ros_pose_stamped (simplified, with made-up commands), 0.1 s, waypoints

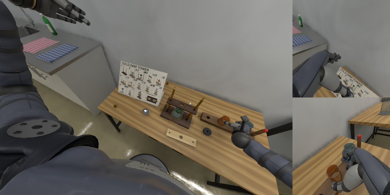R 559 -411 836, 69 21 -69, 29 -96 -1, 46, tips 15 5 124, 15 88 126, 6 44 74, -10 41 66, -21 39 60. L 479 422 1334, 59 -49 -64, -64 -77 0, 96, tips 15 12 123, 21 -106 124, 4 -106 125, -13 -107 122, -28 -104 102. Base. Camera 119 26 1452, 56 21 -80, 35 -94 0
right_pose: {position: {x: 0.5590, y: -0.4109, z: 0.8358}, orientation: {x: -0.910, y: -0.132, z: -0.388, w: 0.059}}
right_gripper: {position: 0.0456}
right_thumb: {thumb_x: 0.0150, thumb_y: 0.0054, thumb_z: 0.1244}
right_index: {index_x: 0.0152, index_y: 0.0884, index_z: 0.1255}
right_middle: {middle_x: 0.0064, middle_y: 0.0436, middle_z: 0.0741}
right_ring: {ring_x: -0.0098, ring_y: 0.0407, ring_z: 0.0663}
right_little: {little_x: -0.0213, little_y: 0.0386, little_z: 0.0600}
left_pose: {position: {x: 0.4786, y: 0.4216, z: 1.3337}, orientation: {x: 0.851, y: -0.310, z: 0.399, w: 0.145}}
left_gripper: {position: 0.0960}
left_thumb: {thumb_x: 0.0150, thumb_y: 0.0120, thumb_z: 0.1231}
left_index: {index_x: 0.0211, index_y: -0.1057, index_z: 0.1242}
left_middle: {middle_x: 0.0040, middle_y: -0.1062, middle_z: 0.1253}
left_ring: {ring_x: -0.0126, ring_y: -0.1069, ring_z: 0.1215}
left_little: {little_x: -0.0281, little_y: -0.1044, little_z: 0.1022}
base: {forward: 0.0000, left: 0.0000, turn_left: 0.000}

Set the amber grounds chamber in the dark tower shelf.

right_pose: {position: {x: 0.5616, y: -0.4151, z: 0.8288}, orientation: {x: -0.914, y: -0.098, z: -0.391, w: 0.041}}
right_gripper: {position: 0.0459}
right_thumb: {thumb_x: 0.0151, thumb_y: 0.0051, thumb_z: 0.1244}
right_index: {index_x: 0.0151, index_y: 0.0887, index_z: 0.1255}
right_middle: {middle_x: 0.0064, middle_y: 0.0439, middle_z: 0.0734}
right_ring: {ring_x: -0.0099, ring_y: 0.0407, ring_z: 0.0663}
right_little: {little_x: -0.0211, little_y: 0.0386, little_z: 0.0601}
left_pose: {position: {x: 0.4787, y: 0.4215, z: 1.3337}, orientation: {x: 0.851, y: -0.310, z: 0.399, w: 0.146}}
base: {forward: 0.0001, left: 0.0000, turn_left: 0.000}
